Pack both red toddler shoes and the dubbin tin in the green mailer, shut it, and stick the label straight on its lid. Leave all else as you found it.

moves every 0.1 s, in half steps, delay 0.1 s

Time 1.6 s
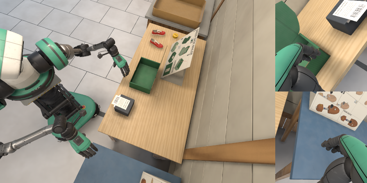C565 R449707262500600500572500431096t515488623i521606624m504606625r487607622l472604602e351674250 L485727393501600500427501569096t515512623i521394624m504394625r487393622l472396602e410732440

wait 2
R499502504507502498500
R499506508515504495500
R497512514526506493500e486510491
R494514521536510490500e482512487
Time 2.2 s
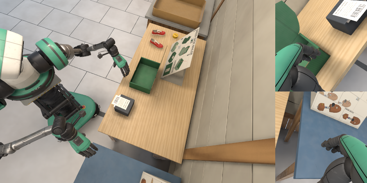C565 R449709264503599510571505429096t515488623i521606624m504606625r487607622l472604602e350676249 L485727393501600500427501569096t515512623i521394624m504394625r487393622l472396602e410732440

R493512525547516490500e476516484
R492510531558520488500e470524482
R491502535567524487500e462526481
R488494536578530487500e457530479
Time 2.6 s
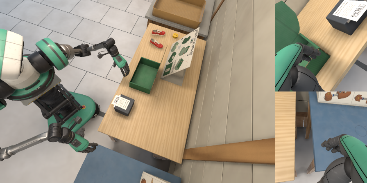C565 R448710272516587546562528427096t515488623i521606624m504606625r487607622l472604602e344680245 L485727393501600500427501569096t515512623i521394624m504394625r487393622l472396602e411732440

R487480534586536488500e450532479
R484466524596542489500e444534479
R482450513603546492500e437534480
R480438497612548497500e431534485
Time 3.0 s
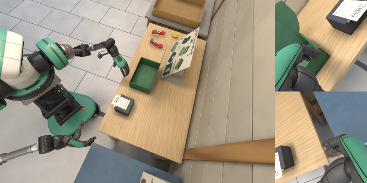C565 R446702278541540582546568444096t515488623i521606624m504606625r487607622l472604602e332687241 L485727393501600500427501569096t515512623i521394624m504394625r487393622l472396602e411732440

R476426478619552502500e428534488
R474418456624554506500e422530492
R468420432631554509500e419530495
R461422410634552512500e415524500
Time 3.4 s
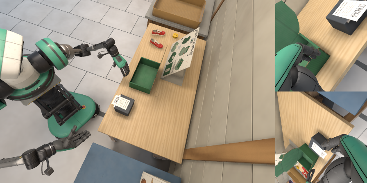C565 R442684270571472565532594505096t515488623i521606624m504606625r487607622l472604602e317693239 L485727393501600500427501569096t515512623i521394624m504394625r487393622l472396602e410732440

R453434392637550516500e413520504
R445444379639548516500e411512509
R438464370642544515500e411508514
R432480369641542513500
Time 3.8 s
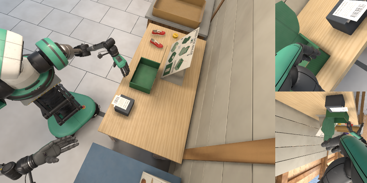C565 R432671243587451493537556574096t515488623i521606624m504606625r487607622l472604602e299695241 L485727393501600500427501569096t515512623i521394624m504394625r487393622l472396602e410732440

R426500374639540512500
R422514383636536509500
R421526398632534507500
R423536415626534505500
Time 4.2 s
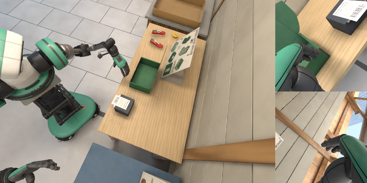C565 R416675216580495440557477579096t515488623i521606624m504606625r487607622l472604602e283692245 L485727393501600500427501569096t515512623i521394624m504394625r487393622l472396602e410732440

R426542431619534502500
R428548447611534501500
R433548462603534500500
R436546476594534499500
